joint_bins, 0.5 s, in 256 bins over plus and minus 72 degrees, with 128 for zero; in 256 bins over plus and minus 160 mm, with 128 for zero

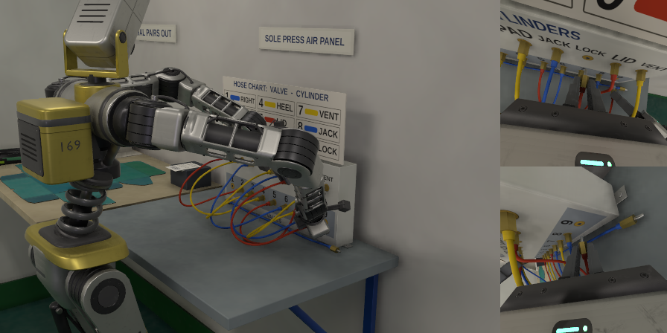R joints 79 54 -119 90 -131 -5 -87, 547 -204 70, 61 57 -55, -3 -67 -74, 15. L joints 96 -5 -112 74 -115 65 -92, 553 -87 173, 59 -2 -81, -4 -100 0, 15. Torso joints 453. Base. Camera -528 -1244 617, 61 75 -25, 77 -63 1

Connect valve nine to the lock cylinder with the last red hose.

133 122 119 120 128 121 134 0 127 128 128 122 129 125 122 0 128 128 128 128
